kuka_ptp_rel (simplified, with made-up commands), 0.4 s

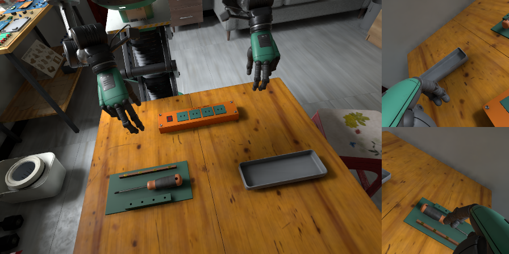R joints 37 3 -30 100 9 -86 35, 556 3 850, -3 21 -98, 100 5 -2, 87, tips 15 -3 125, 23 98 126, 6 101 125, -10 40 65, -21 39 59. L joints -1 43 16 119 45 -74 10, 461 372 829, -1 -5 -100, -100 0 1, 68, tips 15 -5 124, 24 -86 125, 6 -89 125, -10 -40 66, -21 -39 60. Torso joints 218. Base. Camera 961 143 1237, -64 0 -77, 13 99 -10

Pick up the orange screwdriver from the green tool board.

R: PTP_REL {A1 -7.64, A2 8.80, A3 1.69, A4 3.67, A5 16.54, A6 12.98, A7 1.50}
R: GRIP(89.5)
R: SET_thumb({thumb_x 0.0, thumb_y -9.0, thumb_z -1.7})
R: SET_index({index_x 1.0, index_y 4.5, index_z -1.0})
R: SET_middle({middle_x 0.0, middle_y 1.6, middle_z 0.0})
R: SET_ring({ring_x 0.0, ring_y -0.7, ring_z 2.4})
R: SET_little({little_x 0.0, little_y -1.0, little_z 2.0})
L: PTP_REL {A1 15.21, A2 -4.91, A3 -16.24, A4 -7.59, A5 -5.75, A6 0.20, A7 6.40}
L: GRIP(48.4)
L: SET_thumb({thumb_x 0.0, thumb_y -5.9, thumb_z 0.1})
L: SET_index({index_x 0.3, index_y 3.3, index_z 0.0})
L: SET_middle({middle_x 0.3, middle_y 7.4, middle_z 0.1})
